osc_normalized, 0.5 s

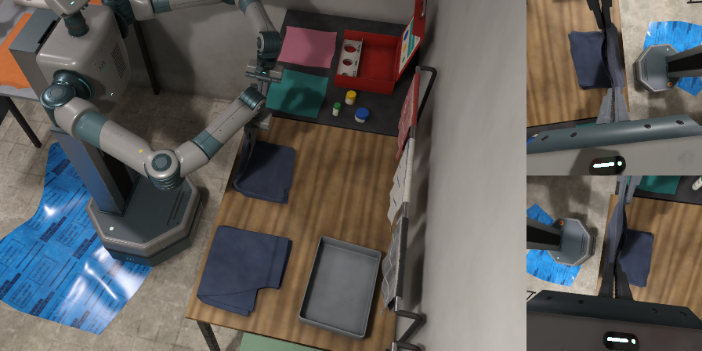R 641 -73 1055, -12 21 -97, 99 2 -11, 5. L 639 85 1055, -11 -22 -97, -99 -2 12, 4. Base. Camera 954 -1094 2436, -14 53 -84, 97 22 -2

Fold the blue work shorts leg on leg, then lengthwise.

[0.160, 0.006, -0.138, -0.002, 0.054, 0.000, 0.95, 0.150, 0.007, -0.135, -0.004, 0.055, 0.016, 1.00, 0.000, 0.000, 0.000]
